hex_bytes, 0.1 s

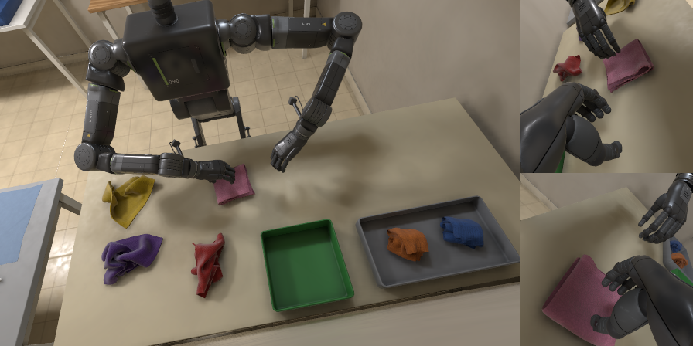R -229 833 461, 9 100 3, 95 -9 31, 47, tips 15 16 124, 21 77 125, 4 78 126, -13 78 122, -27 80 110. L 11 793 501, 0 100 0, 87 0 49, 46, tips 15 -16 124, 21 -77 125, 4 -78 125, -12 -78 122, -28 -80 110. Base. Camera 910, -9 87 49, 99 10 0

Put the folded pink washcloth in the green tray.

7FC7B28567DE7FF800827800800800800800800800800800800800800800800800800800800800800800846800800800800800800800800800800800800800800800800800800
